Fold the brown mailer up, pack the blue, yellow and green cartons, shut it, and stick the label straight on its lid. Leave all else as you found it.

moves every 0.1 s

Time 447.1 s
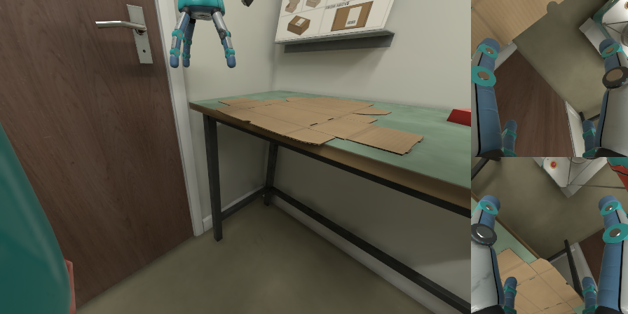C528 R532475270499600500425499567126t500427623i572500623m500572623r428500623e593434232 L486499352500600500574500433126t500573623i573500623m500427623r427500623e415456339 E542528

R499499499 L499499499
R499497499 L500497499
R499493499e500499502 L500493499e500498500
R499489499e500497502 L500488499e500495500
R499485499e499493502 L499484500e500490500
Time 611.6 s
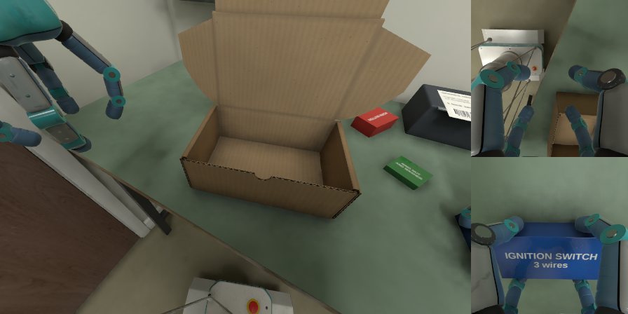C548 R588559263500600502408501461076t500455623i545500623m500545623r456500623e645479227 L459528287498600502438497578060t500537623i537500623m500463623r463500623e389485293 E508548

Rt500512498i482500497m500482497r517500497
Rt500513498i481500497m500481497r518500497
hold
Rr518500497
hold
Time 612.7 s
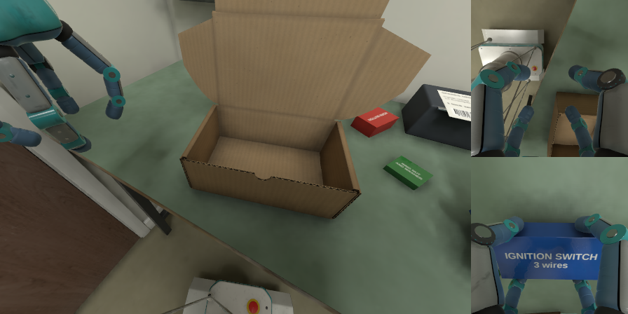C548 R588552263500600502408501461076t500455623i545500623m500545623r456500623e646474226 L459528287498600502438497578060t500537623i537500623m500463623r463500623e389485293 E508548

R500462500496500502500
R500463499494500502500e502486495
R500466499494500502500
R500476499495500502500
R500488500
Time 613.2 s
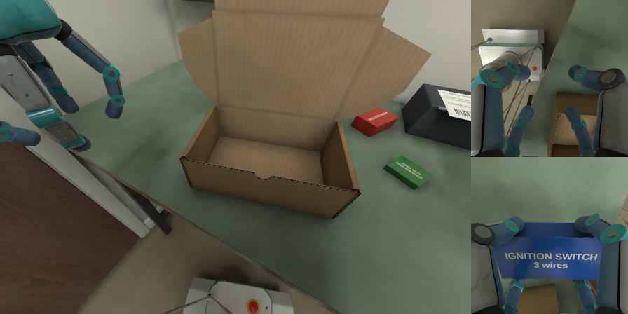C548 R588535263497600494408495461076t500455623i545500623m500545623r456500623e647465225 L459527287498600502438497578060t500537623i537500623m500463623r463500623e389485293 E508548

hold
hold
hold
hold
R492498504
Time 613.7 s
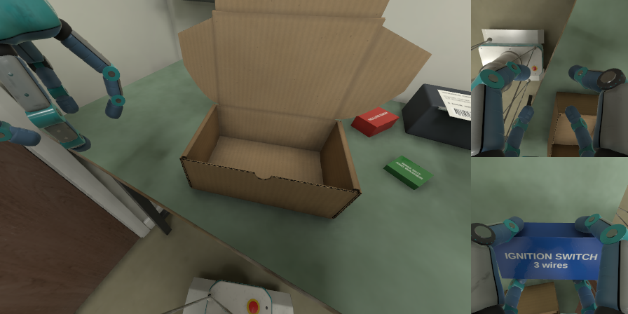C548 R588533263496600492408494461076t500455623i545500623m500545623r456500623e647465225 L459527287498600502438497578060t500537623i537500623m500463623r463500623e389485293 E508548

R483497509501499500500
R471496517502498500500
R460496522502497499500
R453495526502497499500
R450494527503497499500
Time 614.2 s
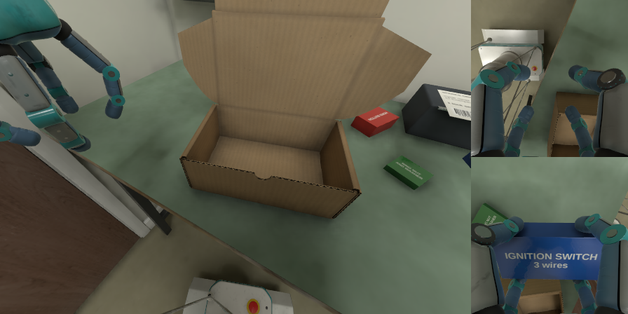C548 R573532271497600494409495458076t500455623i545500623m500545623r456500623e638478247 L459527287498600502438497578060t500537623i537500623m500463623r463500623e389485293 E508548

R449494527503497499500
R449495527502497499500
R450496527503496500500
R451497526503496500500
R453500525503497499500
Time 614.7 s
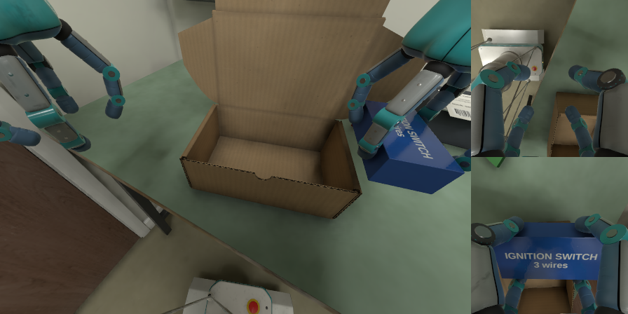C548 R543530288498600499412498452076t500455623i545500623m500544623r456500623e614485273 L459527287498600502438497578060t500537623i537500623m500463623r463500623e389485293 E508548

R456504523503497499500
R465511518
R476520513502498500500 L500499499
R488530507
R496536502
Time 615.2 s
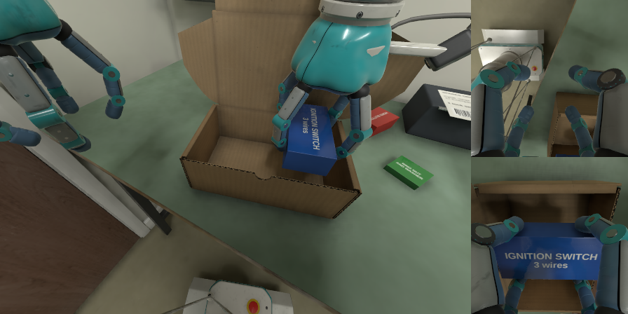C548 R526540297500600502414501449076t500455623i545500623m500544623r456500623e597490281 L459527287498600502438497578060t500537623i537500623m500463623r463500623e389485293 E508548

R500536500
R500532499
R500524499
R500516500
R500509500
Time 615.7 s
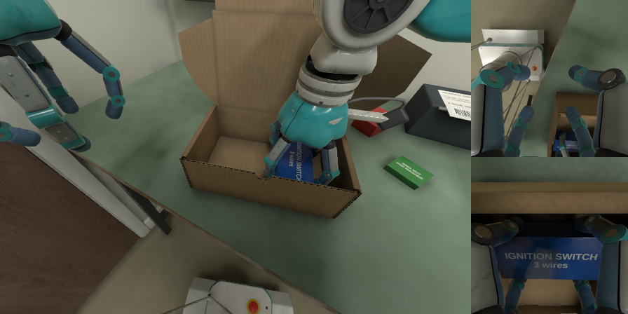C548 R526556297500600502414501449076t500455623i545500623m500544623r456500623e596498278 L459527287498600502438497578060t500537623i537500623m500463623r463500623e389485293 E508548

R500504499
R500501499i481501497m501481497r518501497
Ri481501497m501481497r518501497
Ri481501497m501481497r518501497
Ri481501497m501481497r518501497
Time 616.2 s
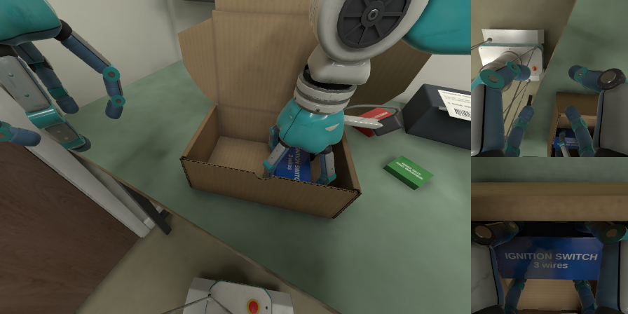C548 R526558298500600502414501449076t500455623i545500623m500544623r456500623e596498277 L459527287498600502438497578060t500537623i537500623m500463623r463500623e389485293 E508548

Ri481501497m501481497r518501497
Ri481501497m501481497r518501497
Ri481501497m501481497r518501497
Ri481501497m501481497r518501497
R500498499t500511499i483501498m501483498r516501498
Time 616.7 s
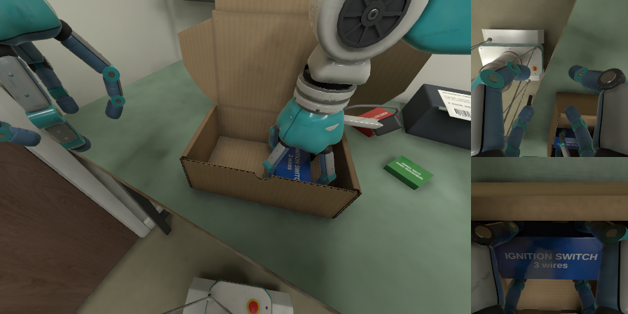C548 R526558297500600502414501449076t500455623i545500623m500544623r456500623e596498277 L459527287498600502438497578060t500537623i537500623m500463623r463500623e389485293 E508548

Rt500509499i487502498m501487498r513502498
Rt500506499i491501499m501491499r508501499
Rt500502500i497500500m500497500r503500500
Rt500499500i501500500m500501500r499500500
Rt500498500i502500500m500502500r498500500
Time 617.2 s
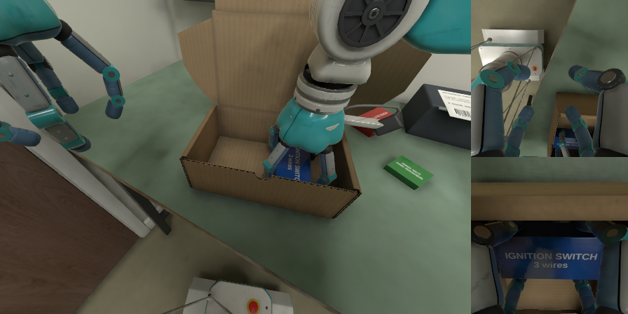C548 R526558297500600502414501449078t500454623i546500623m500545623r455500623e596498277 L459527287498600502438497578060t500537623i537500623m500463623r463500623e389485293 E508548

R500498499t500497500i503500500m500503500r497500500
hold
R500497500t500497500i504500500m500504500r496500500
R500494500i503500500
R500489499i502500500
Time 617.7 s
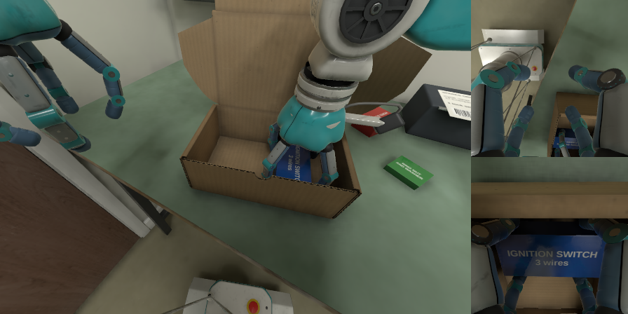C548 R526557298500600502414501449087t500450623i550500623m500550623r451500623e596498278 L459527287498600502438497578060t500537623i537500623m500463623r463500623e389485293 E508548

R500480499m500501500
R500469499
R501460498
R503456497500501500500
R512460492499504500500
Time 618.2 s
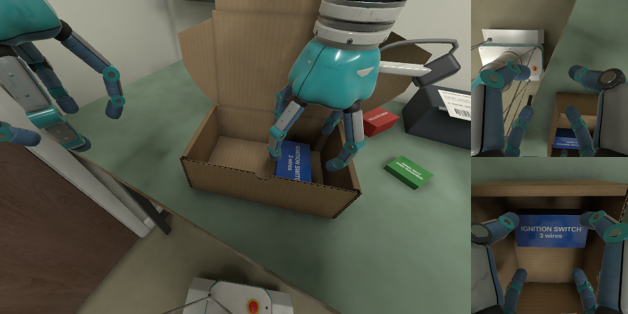C548 R527539297500600503414501449088t500449623i551500623m500551623r450500623e598490280 L459527287498600502438497578060t500537623i537500623m500463623r463500623e389485293 E508548

R523469487499508500500
R536481481500511500500
R546491476500514500500
R551496474500516500500
R552498475499517500500
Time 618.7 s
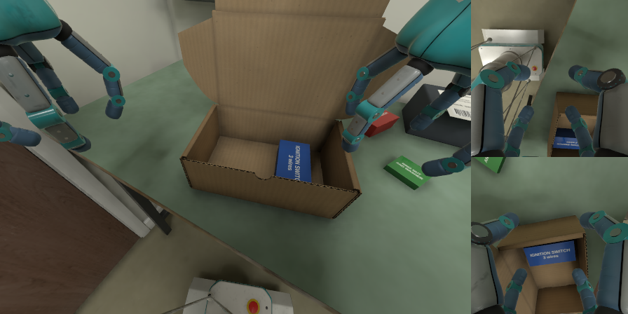C548 R547530286500600503405501470088t500449623i551500623m500551623r450500623e618485270 L459527287498600502438497578060t500537623i537500623m500463623r463500623e389485293 E508548

R550500481499516501500
R549501487500516500500
R549503494500516500500
R547505501499517500500
R546506504499517500500
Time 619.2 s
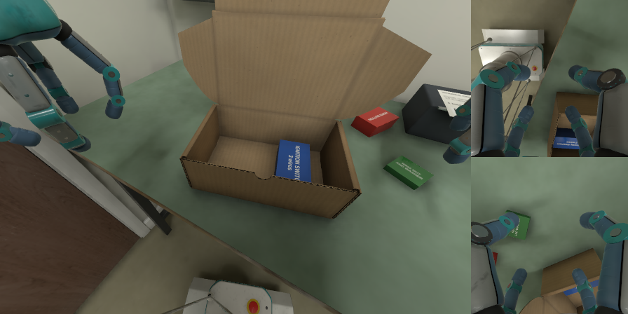C548 R575532281500600502400500501088t500449623i551500623m500551623r450500623e639478246 L459527287498600502438497578060t500537623i537500623m500463623r463500623e388485293 E508548

R547506505500516500500
R547506505501516500500
R547506504500516500500
R547505504500516500500
R546506505500517500500
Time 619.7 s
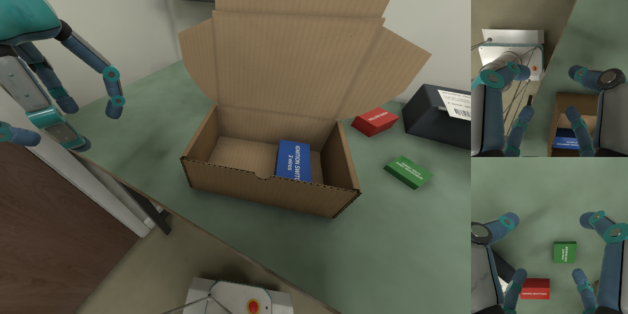C548 R601536284500600502405499532088t500449623i551500623m500551623r450500623e646469228 L459527287498600502438497578060t500537623i537500623m500463623r463500623e389485293 E508548

R546506505500517500500
R547506505500516500500
R547506504500516500500
R546506504500516500500t500501500
R547505504500517500500
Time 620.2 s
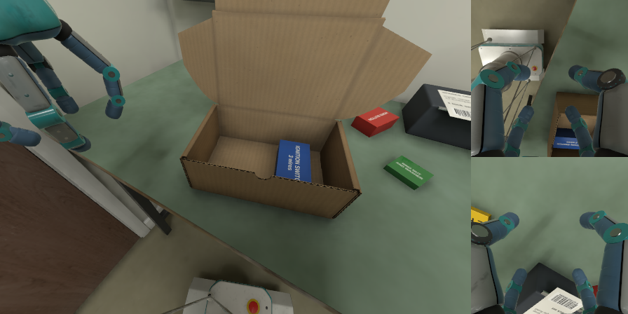C548 R624539287499600502418498557088t500449623i551500623m500551623r450500623e647465220 L459527287498600502438497578060t500537623i537500623m500463623r463500623e389485293 E508548

R547506505500516500500
R547506505500516499500
R546506504500516499500
R544505504500516500500e499503504
R540504504501514500500
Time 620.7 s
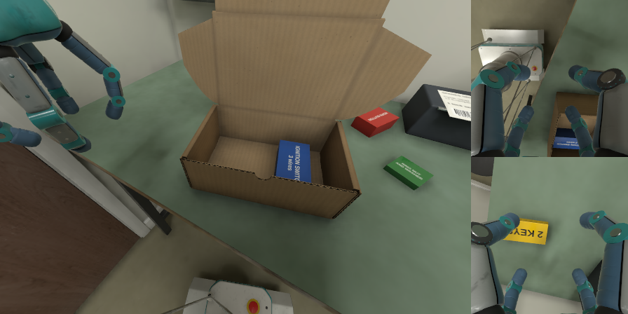C548 R650543290499600501440498580087t500450623i551500623m500551623r450500623e647467220 L459528287498600502438497578060t500537623i537500623m500463623r463500623e388485293 E508548

R530503503501510500500
R519503502500507500500
R509500501500504499500
R502498500
hold
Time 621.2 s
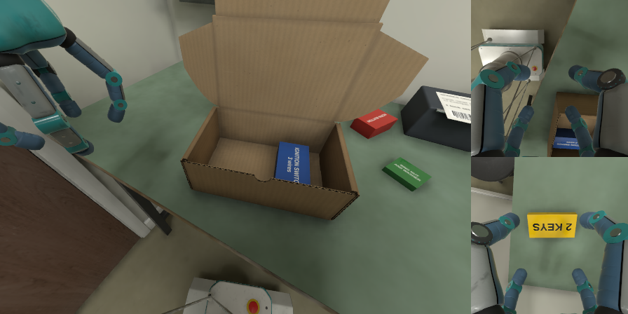C548 R662546291500600502452498588087t500450623i551500623m500551623r450500623e647470223 L459529287498600502438497578060t500537623i537500623m500463623r463500623e388486293 E508548

hold
R499511500
R497523500
R497531499
R497532499i499500500m500499500r501500500
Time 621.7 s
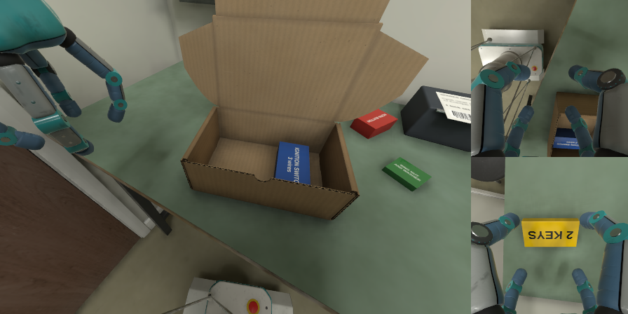C548 R661555291500600502452498588087t500450623i551500623m500551623r450500623e646475224 L459529287498600502438497578060t500537623i537500623m500463623r463500623e388486293 E508548

R497525500t500504500i493500500m500493500r507500500
R499514500t500499500i500500499m500499500r501500500
R500506499t500500501i500500499
Rt500499500i502500500r497500500
hold
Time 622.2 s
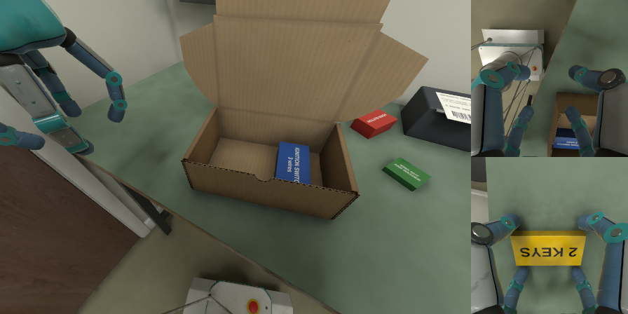C548 R661562292500600502452498588085t500450623i548500622m500549623r452500623e646480226 L459529287498600502438497578060t500537623i537500623m500463623r463500623e389486293 E508548

Rt500503500i499500501m500498500r501500500
Rt500505500i491500500m500492500r508500500
R500502499t500510499i484500499m500485498r516500498
Rt500515498i476500496m500478496r523500496
Rt500515498i479500497m500480496r520500496
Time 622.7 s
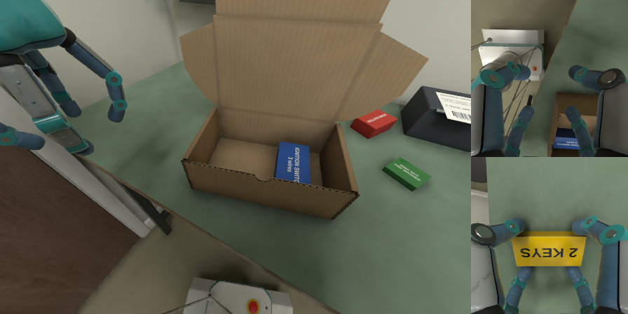C548 R661562291500600502452498588064t500459622i537500622m500536622r465500622e645480226 L459529287498600502438497578060t500537623i537500623m500463623r463500623e389486293 E508548

Rm500488498r512500498
Rt500501501i498500501m500500501r499500502
Rt500498501i502500501m500504501r496500502
Rt500499500i501500500m500501500r499500500
Rm500499499r501500498
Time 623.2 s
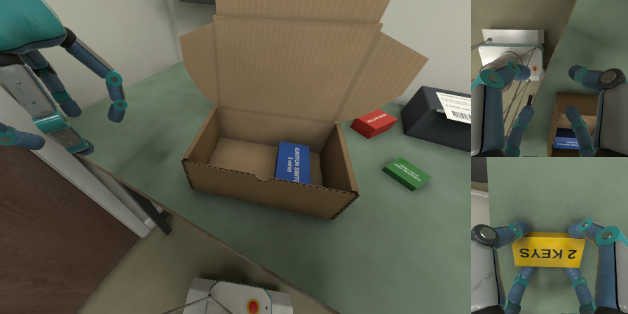C548 R661562292500600502452498588062t500461623i536500622m500537622r466500622e645480226 L459529287498600502438497578060t500537623i537500623m500463623r463500623e389486293 E508548

Rt500498499i501500499m500500499r500500498
Rt500497500i502500500m500501499r499500499
Rm500501500
Ri502500500r499500500
Ri503500500
Rt500499501i502500502m500501501r497500502
Rt500501502i502500502m500502502r496500502
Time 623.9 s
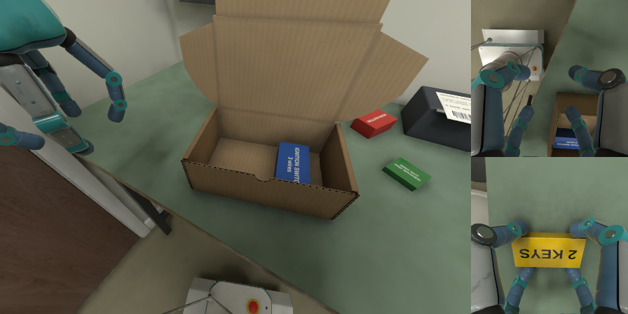C548 R661562292500600502452498588064t500460622i538500621m500537622r464500621e645480226 L459529287498600502438497578060t500537623i537500623m500463623r463500623e389486293 E508548

Rt500503502i499500502m500499502r499500502
R500501499t500503500i496500500m500495500r505500500
Rt500509498i487500498m500486497r514500497
Rt500515496i479500495m500478494r521500494
Rt500512498i483500496m500483496r516500496
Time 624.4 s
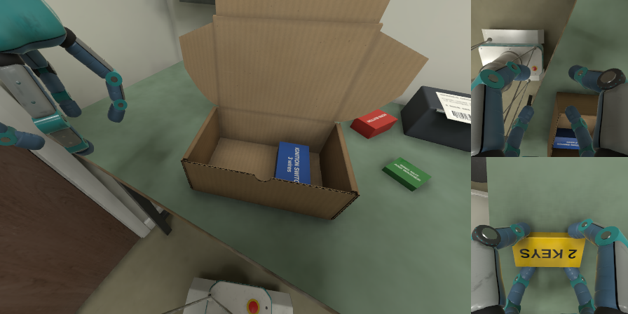C548 R661562292500600502452498588056t500464622i535500622m500533622r467500622e645480226 L459529287498600502438497578060t500537623i537500623m500463623r463500623e389486293 E508548

R500501499t500512497i481500495m500483495r517500495
Rt500512497r517500495
hold
R500499499
R500494499
